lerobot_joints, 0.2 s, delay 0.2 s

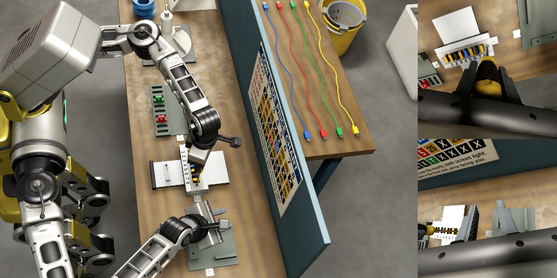R joints 82 82 -89 122 -112 38 -137, 483 -277 1018, 68 33 -65, 21 -94 -26, 30. L joints 102 -7 -100 65 -75 85 40, 452 -99 1017, 0 0 -100, -51 -86 0, 33. Torso joints 435. Base. Camera 269 -711 2166, 16 51 -85, 98 -18 8
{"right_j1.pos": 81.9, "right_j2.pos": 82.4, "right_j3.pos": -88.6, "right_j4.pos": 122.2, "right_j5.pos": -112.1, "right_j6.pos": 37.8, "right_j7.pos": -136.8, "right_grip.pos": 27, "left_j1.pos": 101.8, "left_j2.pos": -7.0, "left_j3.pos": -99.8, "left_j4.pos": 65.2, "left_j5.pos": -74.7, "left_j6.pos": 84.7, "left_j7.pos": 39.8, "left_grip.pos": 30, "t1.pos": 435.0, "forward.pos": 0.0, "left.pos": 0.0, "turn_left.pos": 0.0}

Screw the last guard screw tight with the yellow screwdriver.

{"right_j1.pos": 81.9, "right_j2.pos": 82.3, "right_j3.pos": -88.6, "right_j4.pos": 122.1, "right_j5.pos": -112.0, "right_j6.pos": 37.8, "right_j7.pos": -137.0, "right_grip.pos": 27, "left_j1.pos": 99.3, "left_j2.pos": -7.3, "left_j3.pos": -96.8, "left_j4.pos": 64.6, "left_j5.pos": -78.2, "left_j6.pos": 86.9, "left_j7.pos": -14.0, "left_grip.pos": 0, "t1.pos": 434.8, "forward.pos": -0.1, "left.pos": 0.0, "turn_left.pos": 0.0}
